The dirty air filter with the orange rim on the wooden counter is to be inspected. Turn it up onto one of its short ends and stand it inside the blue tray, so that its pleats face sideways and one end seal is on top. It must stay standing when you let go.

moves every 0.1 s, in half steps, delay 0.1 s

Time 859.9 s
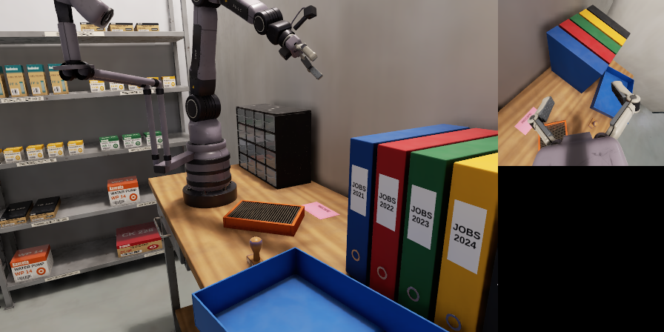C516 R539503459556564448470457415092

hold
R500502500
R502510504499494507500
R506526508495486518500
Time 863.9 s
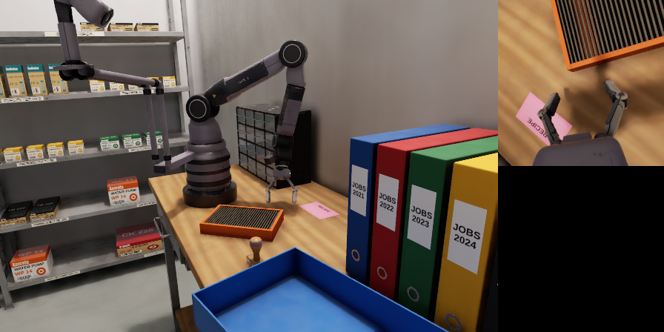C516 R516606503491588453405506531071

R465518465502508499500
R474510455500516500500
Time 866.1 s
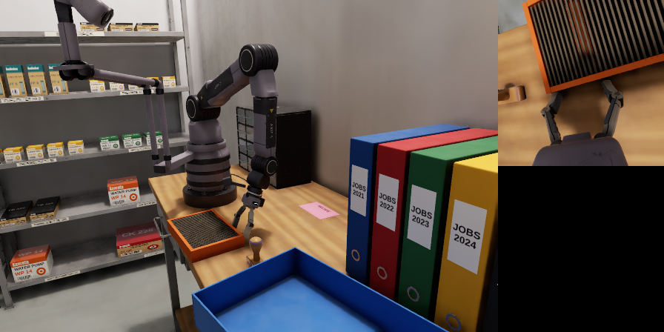C516 R486610465460588474456506589068

R488500492500508500500
R478500483500514500500
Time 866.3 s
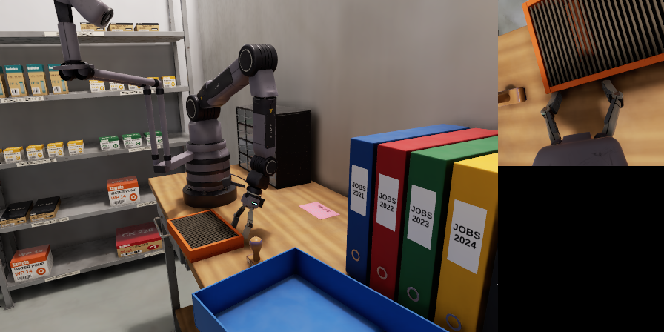C516 R485610464460588475457506590068

R470500476498520501500
R461500471500524500500
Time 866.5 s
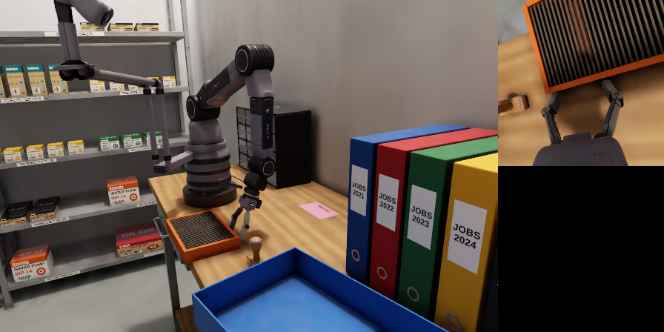C516 R482610462458588478463506593068

R459500470500526500500
R465498474500524500500
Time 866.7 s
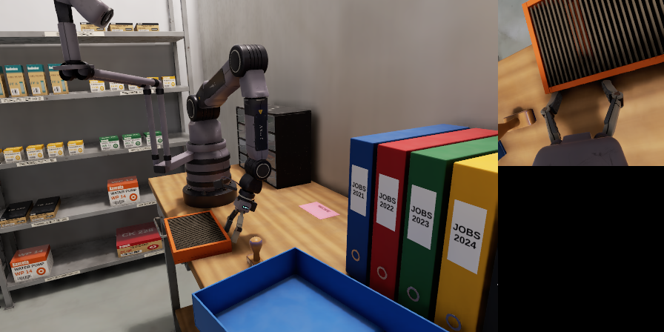C516 R477610458456588483474506596068

R475494478501518502504
R485480485506510504500
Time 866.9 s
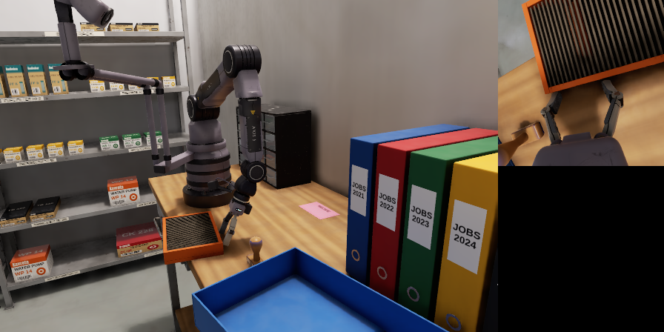C516 R474609455455588486481506598068

R491468489513504505511
R492462486519498505500
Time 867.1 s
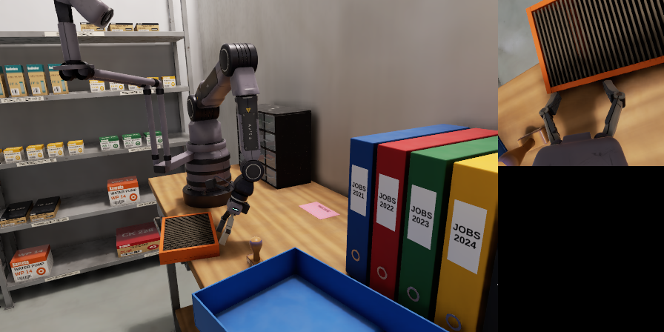C516 R473606454453588491483501599077

R487462484528496505508
R476470480535496505500
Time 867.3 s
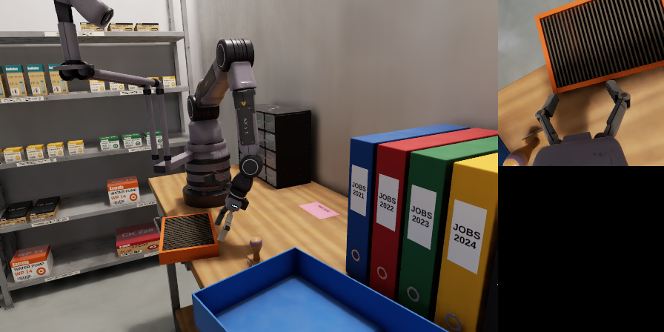C516 R471602452451587499482491598082

R467482475537496506507
R460494474539496505500
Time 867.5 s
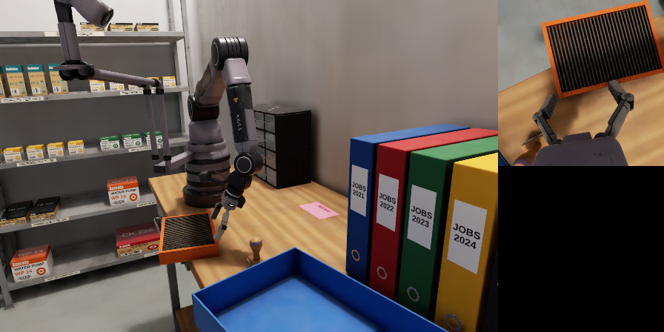C516 R468599450449586511481477595087

R457498471539496505504
R453502472537494506500
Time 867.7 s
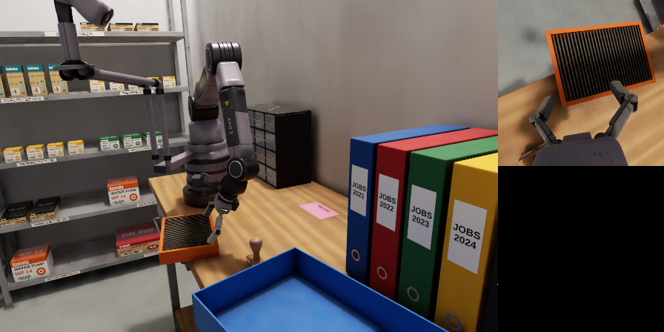C516 R464599447448582522480463591091

R451506473537494506500
R450510476537496506500
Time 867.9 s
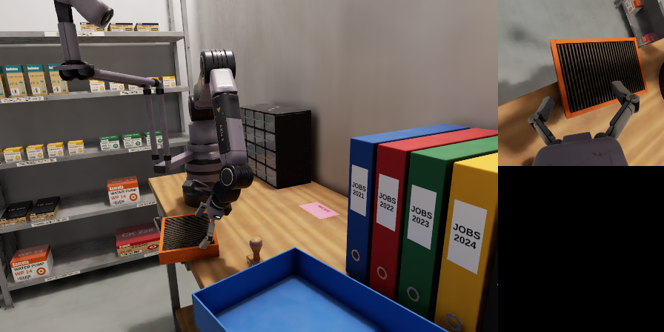C516 R460599444446579530479453586091

R450512480537496506500
R452510490537496506500
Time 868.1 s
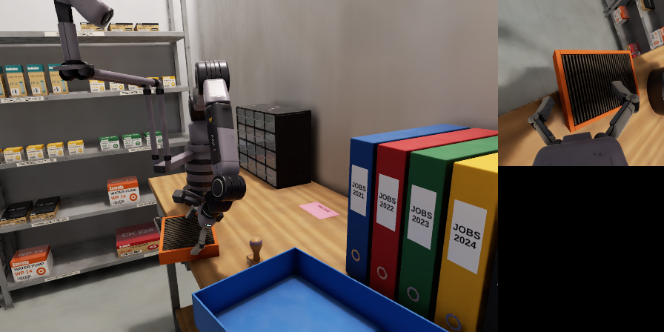C516 R453601441444571543480438576091

R454508500537494506500
R460502513535494505500
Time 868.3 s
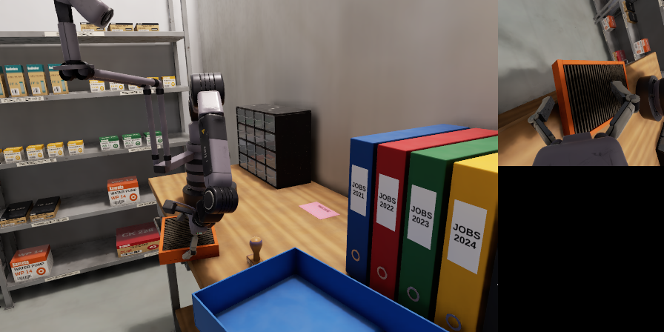C516 R448602441441563551479427566091

R463498525535496507500
R464494533535496507500
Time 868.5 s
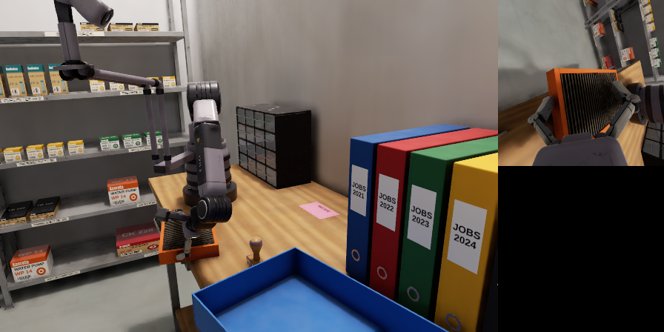C516 R445601443440557556480421558092

R462494538535496507500
R470496530532496504500
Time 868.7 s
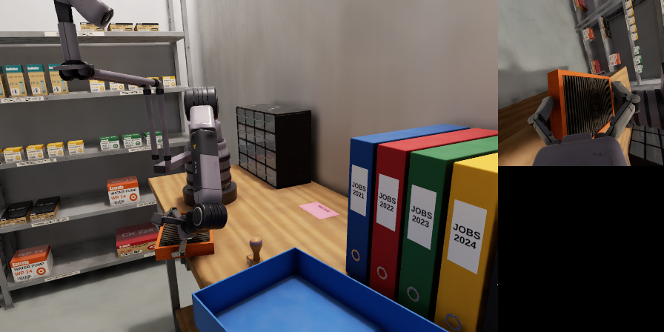C516 R440601447437545564481412544092

R477500517528496503500
R485510500521498504500
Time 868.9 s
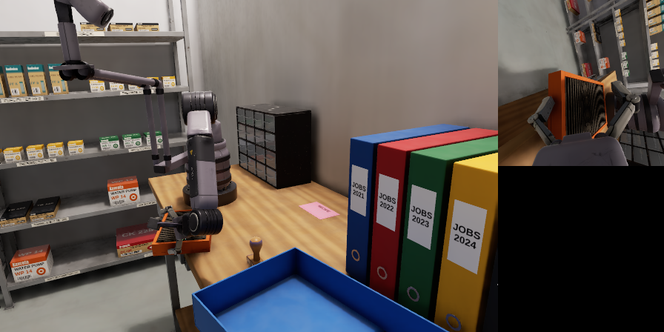C516 R437601449436537567481408534092

R494522485519498505500
R497530477519498503500
